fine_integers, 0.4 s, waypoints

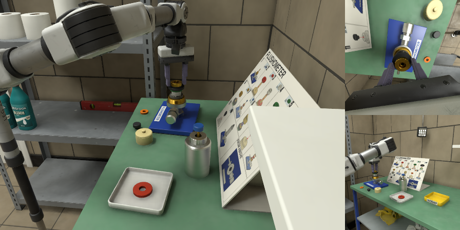R 703 297 148, 1 1 -100, -94 -33 -1, 46. Base. Camera 786 -557 477, -10 88 -47, 99 11 -1
70341,29695,14831,-25515,18168,-47,4585,0,0,0

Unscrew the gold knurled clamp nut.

70357,29705,14852,-25988,17480,-42,2559,-3,-8,1
